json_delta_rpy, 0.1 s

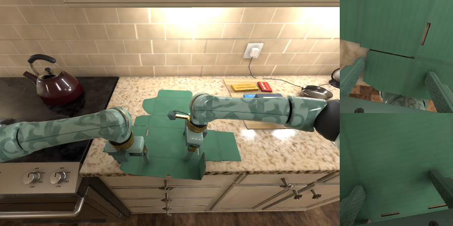R 439 -64 16, 1 17 -98, 100 -6 0, 100. L 372 133 16, -1 -6 -100, -6 -100 6, 92. Base. Head 0 46. Camera 129 0 511, 70 0 -72, 0 -100 0

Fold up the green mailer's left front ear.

{"left": {"position": {"x": 0.4, "y": -1.0, "z": 5.0}, "grip": 0.82}}
